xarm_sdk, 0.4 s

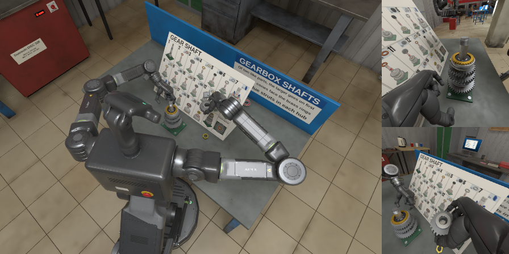R 363 -229 1051, 5 48 -88, 99 -11 -1, 41, tips 15 9 125, 15 85 126, 7 45 63, -10 43 56, -22 41 51. L 463 20 876, -51 0 -86, 1 100 0, 39, tips 16 -10 115, 15 -84 116, 6 -44 74, -10 -40 66, -22 -39 60. Base. Camera -265 -270 1924, 50 10 -86, 18 -98 -1
right.set_servo_cartesian([363.2, -228.5, 1051.0, -179.6, -28.9, 83.5])
right.set_gripper_position(362)
right.move_thumb(15.2, 8.7, 124.5)
right.move_index(15.3, 84.7, 125.6)
right.move_middle(6.5, 44.6, 62.9)
right.move_ring(-10.2, 42.7, 56.1)
right.move_little(-22.0, 41.4, 50.7)
left.set_servo_cartesian([462.8, 20.1, 875.9, -179.8, -30.7, 179.3])
left.set_gripper_position(347)
left.move_thumb(15.5, -9.5, 115.3)
left.move_index(15.2, -83.9, 115.9)
left.move_middle(6.5, -43.6, 74.1)
left.move_ring(-10.1, -40.2, 65.9)
left.move_little(-21.6, -39.0, 59.8)
base.move(0.0, 0.0, 0.0)

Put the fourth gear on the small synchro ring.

right.set_servo_cartesian([380.0, -111.4, 1053.0, -179.8, -29.8, 99.4])
right.set_gripper_position(227)
right.move_thumb(17.8, 38.6, 119.6)
right.move_index(18.0, 54.0, 120.5)
right.move_middle(6.6, 44.7, 62.9)
right.move_ring(-10.5, 42.2, 55.9)
right.move_little(-21.6, 41.4, 50.6)
left.set_servo_cartesian([462.7, 20.6, 876.0, -179.8, -30.6, 179.3])
left.set_gripper_position(348)
left.move_thumb(15.5, -9.4, 115.3)
left.move_index(15.2, -83.9, 115.8)
left.move_middle(5.7, -43.1, 73.8)
left.move_ring(-10.1, -40.2, 65.8)
left.move_little(-21.4, -39.0, 59.8)
